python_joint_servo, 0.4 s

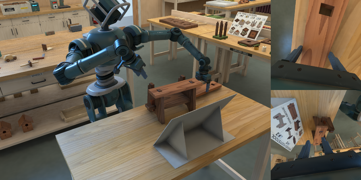R joints 92 47 -68 94 -65 87 -38, 475 -136 1232, 0 56 -83, -100 1 0, 38. L joints 87 67 -120 72 99 -59 81, 446 518 889, 0 1 -100, 98 -21 0, 88. Torso joints 491. Base. Camera 1245 -897 1726, -65 60 -47, 70 72 -4
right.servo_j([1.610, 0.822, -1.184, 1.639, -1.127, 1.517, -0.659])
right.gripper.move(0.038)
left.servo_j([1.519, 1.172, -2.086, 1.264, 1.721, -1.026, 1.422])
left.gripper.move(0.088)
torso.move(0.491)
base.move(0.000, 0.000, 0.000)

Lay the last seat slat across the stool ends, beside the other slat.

right.servo_j([1.609, 0.824, -1.183, 1.641, -1.127, 1.517, -0.659])
left.servo_j([1.633, 1.217, -2.017, 1.219, 1.718, -1.211, 1.343])
left.gripper.move(0.078)
